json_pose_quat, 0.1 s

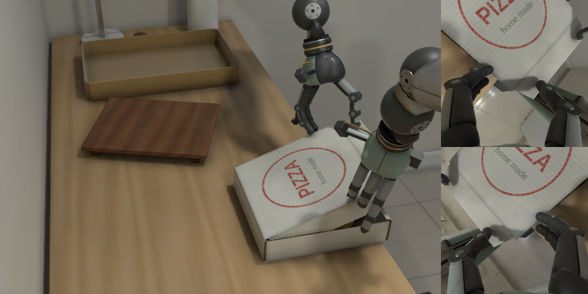R 347 -121 147, -12 44 -89, 68 -62 -40, 77, tips 0 -49 146, 23 44 146, 0 45 147, -23 101 131. L 350 86 150, -13 -43 -89, -69 -61 40, 84, tips 0 48 145, 23 -44 147, 0 -53 147, -23 -102 129. Base. Camera 817 842 791, -19 -81 -56, -97 23 -1
{"right": {"position": [0.347, -0.121, 0.147], "rotation": [0.232, -0.900, -0.369, -0.028], "gripper": 0.077, "thumb": [0.000, -0.049, 0.146], "index": [0.023, 0.044, 0.146], "middle": [0.000, 0.045, 0.147], "ring": [-0.023, 0.101, 0.131]}, "left": {"position": [0.350, 0.086, 0.150], "rotation": [0.231, 0.897, -0.377, 0.022], "gripper": 0.084, "thumb": [0.000, 0.048, 0.145], "index": [0.023, -0.044, 0.147], "middle": [0.000, -0.053, 0.147], "ring": [-0.023, -0.102, 0.129]}, "base": [0.000, 0.000, 0.000]}

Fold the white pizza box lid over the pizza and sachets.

{"right": {"position": [0.347, -0.128, 0.145], "rotation": [0.223, -0.911, -0.345, -0.040], "gripper": 0.046, "thumb": [0.000, -0.030, 0.144], "index": [0.023, 0.027, 0.145], "middle": [0.000, 0.027, 0.145], "ring": [-0.023, 0.096, 0.134]}, "left": {"position": [0.349, 0.093, 0.149], "rotation": [0.223, 0.908, -0.354, 0.036], "gripper": 0.082, "index": [0.023, -0.043, 0.147], "middle": [0.000, -0.049, 0.147]}}
